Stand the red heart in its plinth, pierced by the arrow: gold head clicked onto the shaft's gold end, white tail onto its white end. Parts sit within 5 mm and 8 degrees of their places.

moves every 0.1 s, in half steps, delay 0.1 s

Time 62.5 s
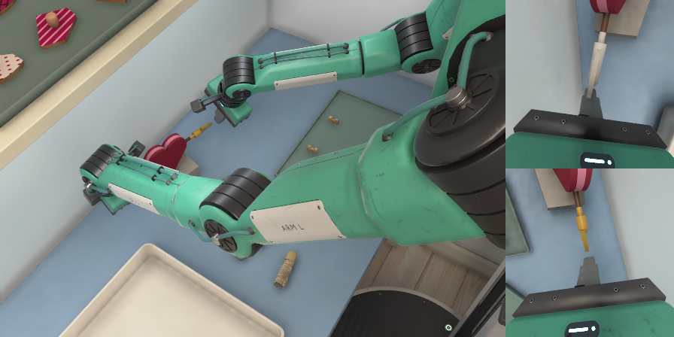C552 R470736471470591529438459566000e578668457 L408740420472591531562542433000e492652350

R491498489 L507496506
R489498488 L507496506
R490498491 L509498505
R490496491499500502500 L510498507
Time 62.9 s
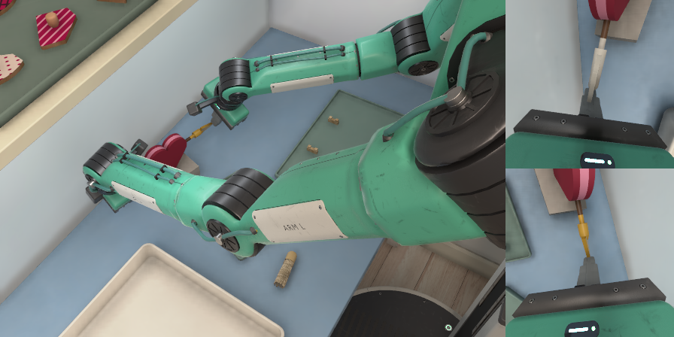C552 R468737470470591529438459566000e576668456 L409740421471590532561543433000e493652351

R491494489497500503500 L512498508501500498500
R489492482496498505500 L516498511
R484492477 L519498514503500497500
R481490473496496505500 L523498519
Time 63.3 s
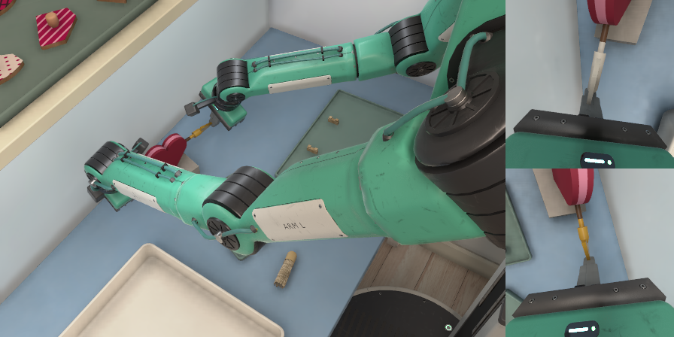C552 R467737469470591529438459567000e575668455 L409740422471591531562543434000e493652351

R476488470496496507500 L527500522503502497500
R474488467493496508500 L530500526
L530500526503502497500
R474486467 L532500526
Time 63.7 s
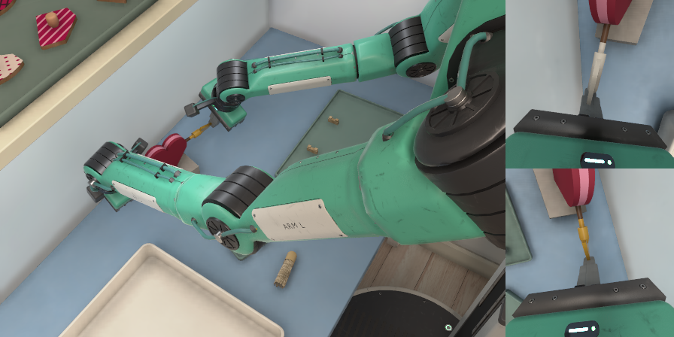C552 R467737469470591529438459567000e575668455 L409740422471590532562543434000e492652351

hold
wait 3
R472488467
R473488465 L531500528
R471488464493494510500 L533500529
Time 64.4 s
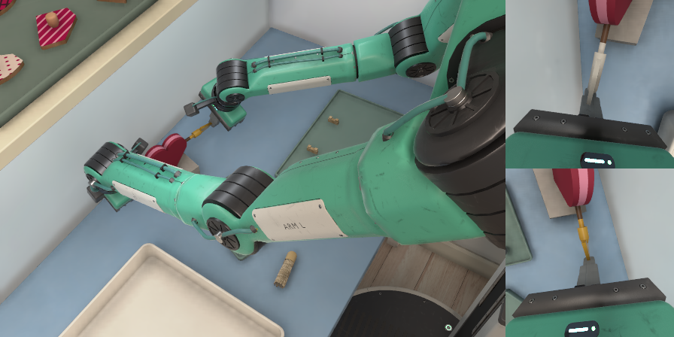C552 R467736469471591529438459567000e575668455 L409740422472590532562543434000e493652351

R470486462e485496495 L535498531
R468486461 L538500532504502495500
R466484459493494510500
R465486456 L540500535
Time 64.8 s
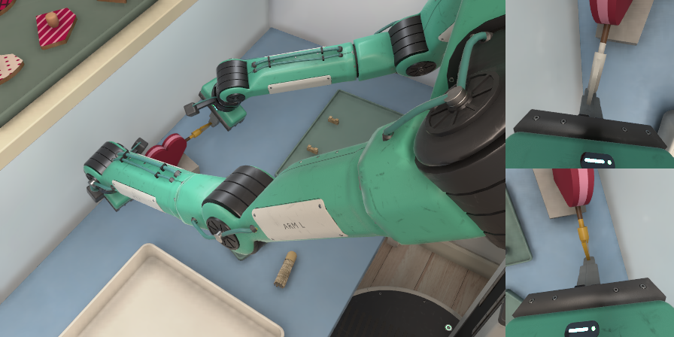C552 R467736469470591529438459567000e575667455 L409740422471590532562543434000e492652351

L542500535
R464484454 L543500538
R464484454490492512500
hold
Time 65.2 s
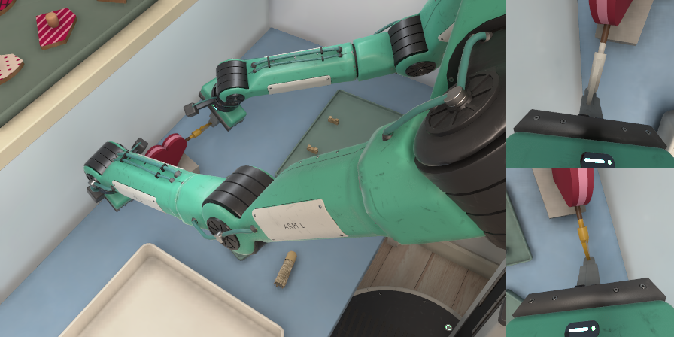C552 R467736469471591529438458567000e575667455 L410740422472590532562543434000e493652351

hold
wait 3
R466486459493494510500 L538500532
R471488464 L533500529
R479492473496496507500 L524500517501502498500
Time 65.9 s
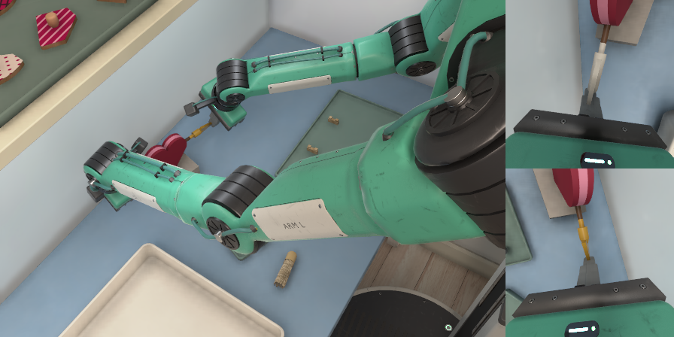C552 R467736469471591529438459567000e575667455 L409740422472590532562543434000e492652351

R490496485497496503500 L514498508500502500500
R499498496498498501500 L506496500499500502500
R507496504498498501500 L498494491499500502500
R515486505 L496482484
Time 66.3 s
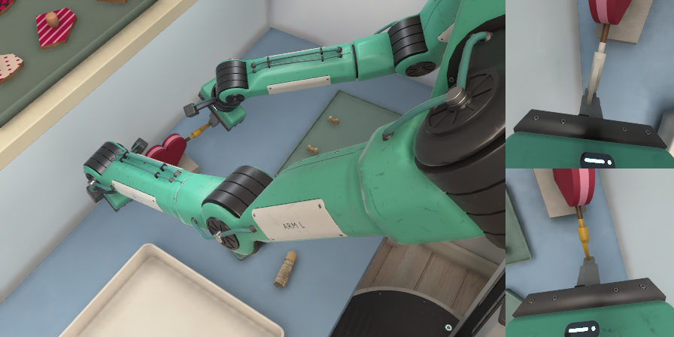C552 R467736469471591529438459567000e575667455 L409740422471590532562543434000e493652351

R520470504500500500500e518500518 L495466480
R518448495e518498518 L504446480
R518430489500500500540e518498516 L511430478499500502540
R518420482e517500511 L515418477e523528463
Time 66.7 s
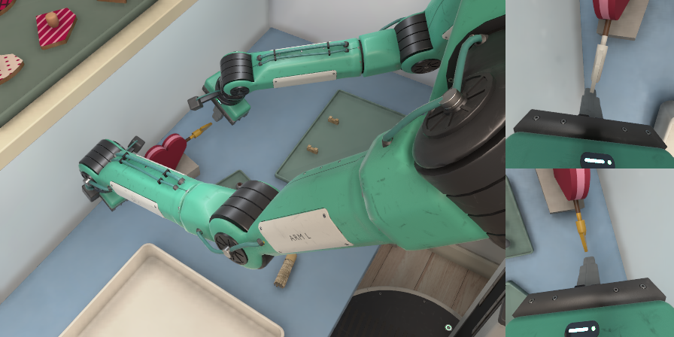C552 R470731470471591529438459567000e579668458 L409734419471590531562543434000e496657347

R518420482e512500510 L518420480
R513434485e506498508 L513434485
R509456492 L509456490
R505478497 L504476495
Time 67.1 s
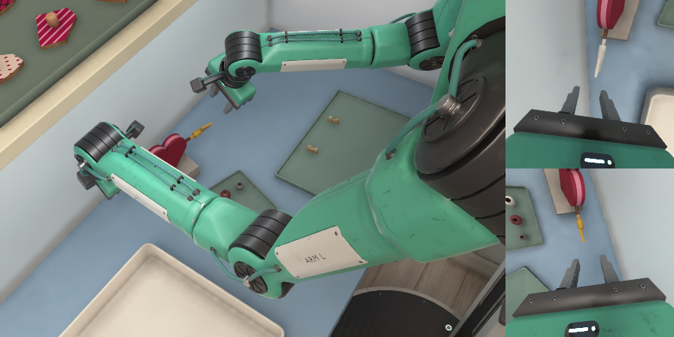C552 R473715466470591529438459566040e582668460 L412719415470590531561543434040e501662339

hold
hold
hold
hold
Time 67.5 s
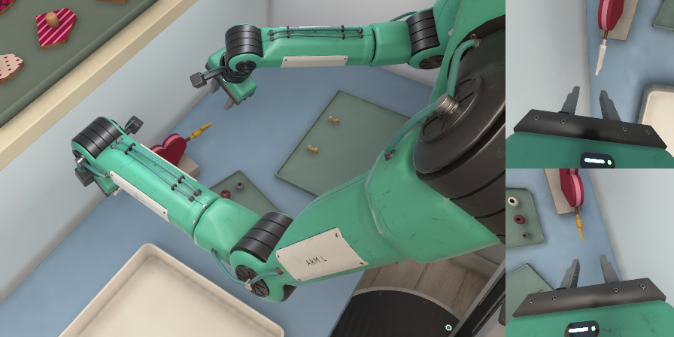C552 R474713466471591529438459567040e583668460 L412716415470590531561543434040e502663339

hold
R501498498
L500500500
hold
L502498501
hold
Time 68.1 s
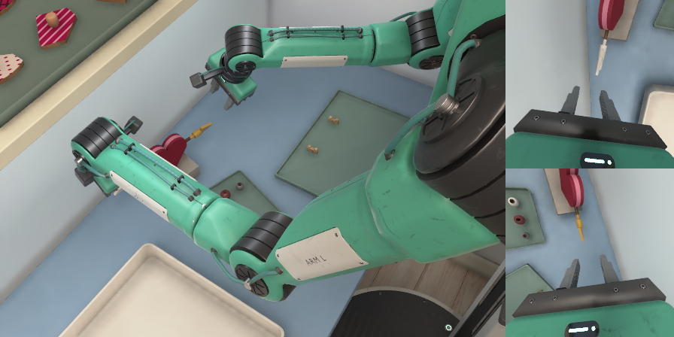C552 R473713466471591529438459567040e583668460 L412716415470590531561543434040e502663339

hold
R493508494497498503496 L507506504499500498496
R484520489491496508500 L515516513497500497500
R470538481486492513500 L524528526495500494500
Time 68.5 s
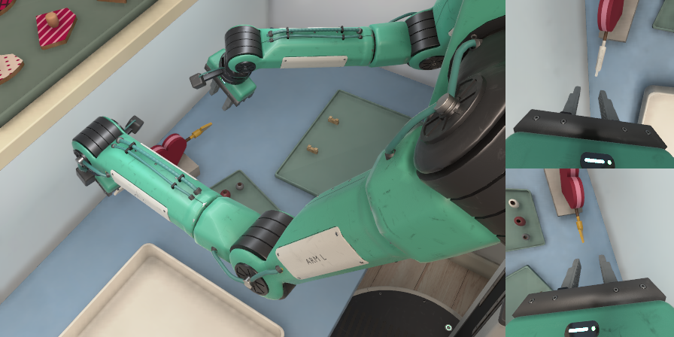C552 R472714465469591527438459567036e582668460 L413717416471591531562542433036e502662339

R459550476480488517500 L531538536493500494500
R454558472478488519500 L530544538493500494500
R455558474480488517500e477498493 L527546535493500494500
R461552482486492513500 L515544525
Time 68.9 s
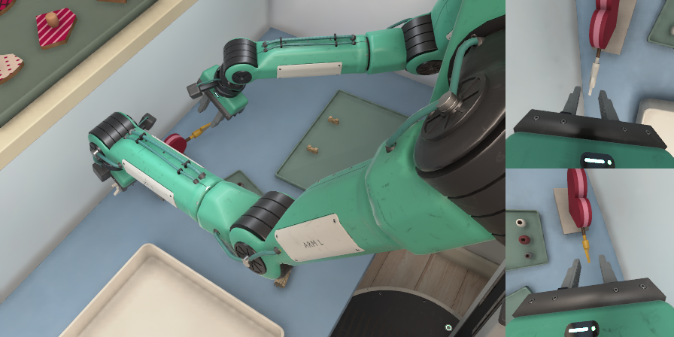C552 R464725461457590512437461568036e581668457 L418726423475593526563536432036e502660346

R467544490491494508500 L506542516499500498500
R474540495 L497538512
R482536499 L495534509
R485524500499500502500 L496524505
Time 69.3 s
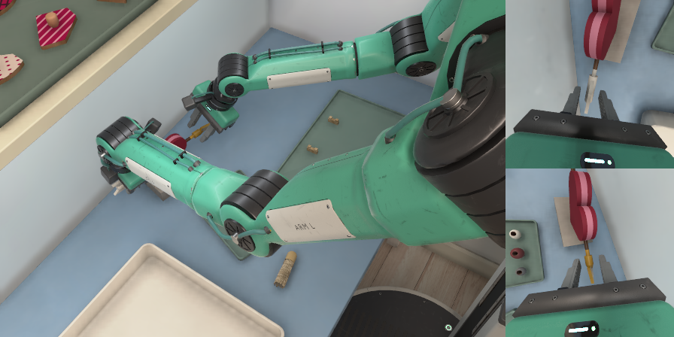C552 R457735459453588506437462567036e575668455 L419735427477594525564534431036e498656352

R492516500 L498514501
R498508499 L500504500
hold
hold
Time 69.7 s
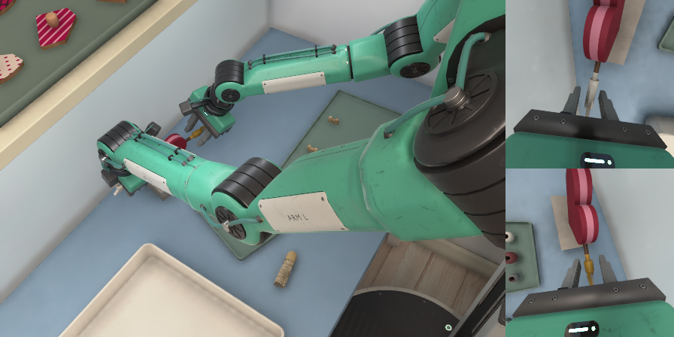C552 R455738459452588505437462568036e572667454 L418738428477594525564534431036e496652355

R502496499500500500464 L503498497500500500464
hold
R500498500 L501498498
hold
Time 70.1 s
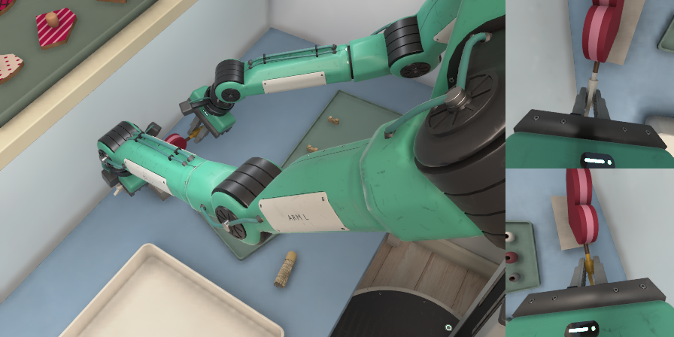C552 R455738459452588505437462568014e572667454 L418738428477594525564534431014e496652355

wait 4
R502498499 L503496497
hold
L503496497
L503496497
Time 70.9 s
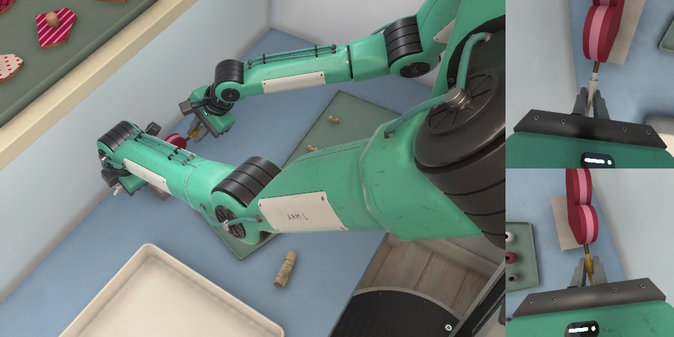C552 R455738459452588505437462568014e572667454 L418738428477594525564534431014e495652355

hold
hold
hold
hold
hold
R504498501
hold
hold
R504498501
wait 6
R502498499
R501498498502500501526 L501496496500500500526
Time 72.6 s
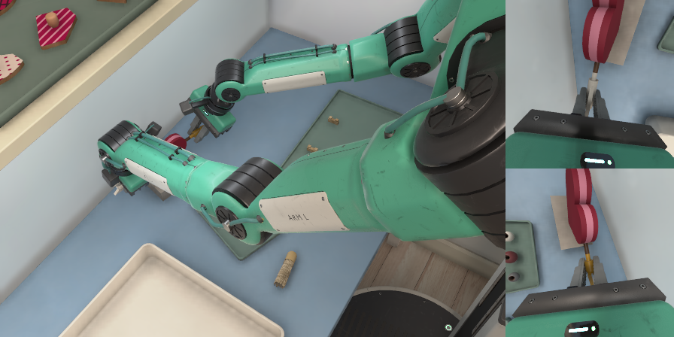C552 R455738460452588505437462568014e572667454 L418738428477594525564534431014e496652355

hold
R501498496500500500500
hold
L503496497
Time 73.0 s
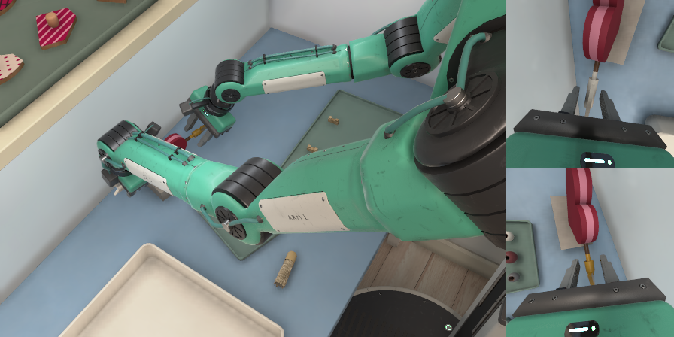C552 R455738459452588505437462567040e572667454 L418738428477594525564534431040e496652355

R505488497 L504488495
R511476497 L507476492
R522458496e525500516 L510456486
R532444497500500500510e533502522 L514442481500500500510
